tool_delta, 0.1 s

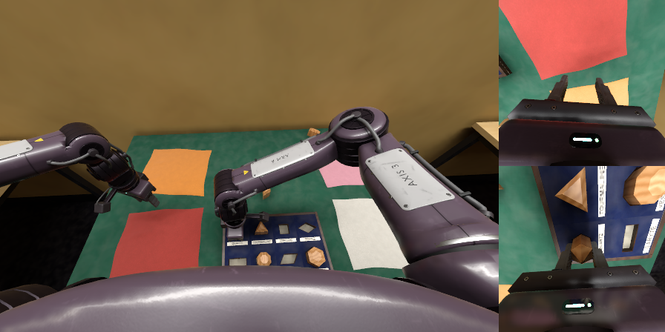R -42 647 179, 0 100 0, 5 0 -100, 34. L -346 562 252, 0 100 0, -95 0 30, 53. Base. Head 0 54. Camera 1504, 0 82 58, 100 0 0

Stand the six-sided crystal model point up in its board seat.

R500500505500500500494 L500500500 B500500500 E499500
